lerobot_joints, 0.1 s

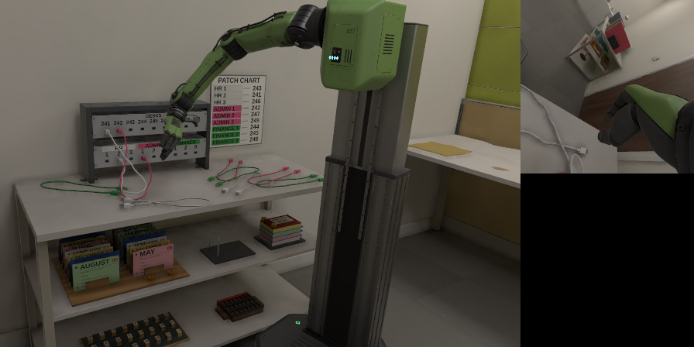R joints -49 78 72 41 18, 315 -548 929, 45 -17 -88, 50 86 9, 11, tips 15 29 125, 15 66 125, 6 43 74, -10 40 66. Torso joints 839. Base. Camera 1230 667 1352, -73 -62 -30, -66 75 7
{"j1.pos": -49.4, "j2.pos": 77.6, "j3.pos": 72.5, "j4.pos": 40.9, "j5.pos": 17.7, "grip.pos": 11, "thumb_x.pos": 15.3, "thumb_y.pos": 28.7, "thumb_z.pos": 124.7, "index_x.pos": 15.0, "index_y.pos": 65.8, "index_z.pos": 125.2, "middle_x.pos": 5.8, "middle_y.pos": 43.2, "middle_z.pos": 73.8, "ring_x.pos": -10.1, "ring_y.pos": 40.4, "ring_z.pos": 65.9, "t1.pos": 839.0, "forward.pos": 0.0, "left.pos": 0.0, "turn_left.pos": 0.0}

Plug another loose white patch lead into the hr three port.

{"j1.pos": -49.5, "j2.pos": 78.1, "j3.pos": 71.9, "j4.pos": 42.1, "j5.pos": 18.3, "grip.pos": 12, "thumb_x.pos": 15.1, "thumb_y.pos": 28.7, "thumb_z.pos": 124.7, "index_x.pos": 14.8, "index_y.pos": 65.5, "index_z.pos": 125.1, "middle_x.pos": 5.7, "middle_y.pos": 43.3, "middle_z.pos": 74.1, "ring_x.pos": -10.0, "ring_y.pos": 40.4, "ring_z.pos": 66.0, "t1.pos": 811.2, "forward.pos": -0.1, "left.pos": 0.0, "turn_left.pos": 0.0}
